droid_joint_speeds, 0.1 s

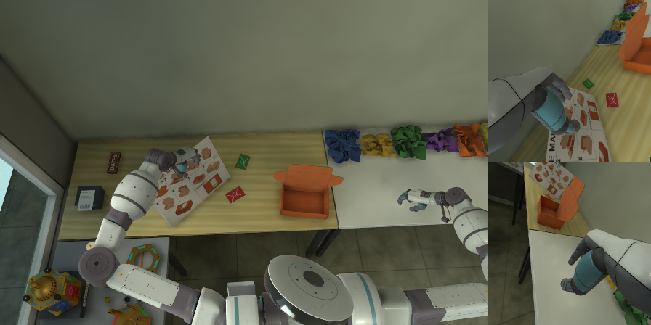R joints 61 94 -65 89 139 -53 -81, 528 -639 960, 5 8 -100, 61 79 9, 23, tips 22 28 153, 22 88 154, 9 54 93. L joints 136 70 -119 99 108 -51 -10, 708 392 1151, -4 -4 -100, -82 57 1, 60, tips 21 -18 153, 30 -98 155, 6 -98 154. Torso joints 513. Base. Camera -50 173 2578, 47 -2 -88, -6 -100 -1

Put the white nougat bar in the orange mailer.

[0.00, 0.01, 0.00, 0.01, 0.01, 0.00, -0.01, 0.81, 0.000, 0.000, 0.000, 0.000, 0.000, 0.000, 0.000, 0.000, 0.000, 0.01, 0.01, 0.00, 0.01, -0.01, 0.00, 0.01, 0.50, 0.000, 0.000, 0.000, 0.000, 0.000, 0.000, 0.000, 0.000, 0.000, 0.000, 0.098, 0.173, -0.14]
